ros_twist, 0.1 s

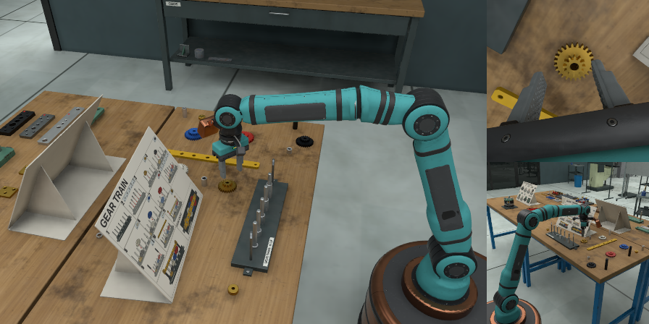R 807 213 930, 0 0 -100, 50 87 0, 55. Base. Camera 313 1238 1818, 32 -73 -60, -92 -40 0

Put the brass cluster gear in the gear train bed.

twist: {linear: {x: 0.016, y: -0.001, z: -0.009}, angular: {x: 0.00, y: 0.00, z: 0.00}}
gripper: {position: 0.055}
cmd_vel: {linear: {x: 0.000, y: 0.000}, angular: {z: 0.00}}
